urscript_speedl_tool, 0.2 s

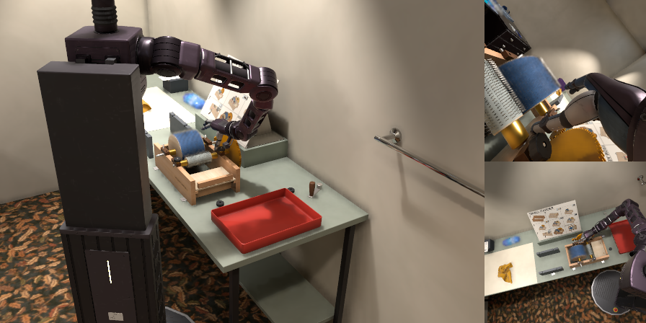R -105 803 1728, -31 79 52, -67 -57 48, 81, tips 35 -5 103, 20 89 104, 5 90 106, -9 34 56, -18 33 50. Base. Camera 963, 1 47 88, 100 -1 0

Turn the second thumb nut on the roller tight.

speedl(in_tool([0.032, -0.054, -0.044, 0.00, 0.00, 0.00]), a=5)
rq_move(0)
set_thumb([-0.012, 0.005, -0.003])
set_index([0.000, 0.000, 0.000])
set_middle([0.000, 0.000, 0.000])
set_ring([0.000, 0.000, 0.000])
set_little([0.000, 0.000, 0.000])
set_base([0.000, 0.001, 0.00])
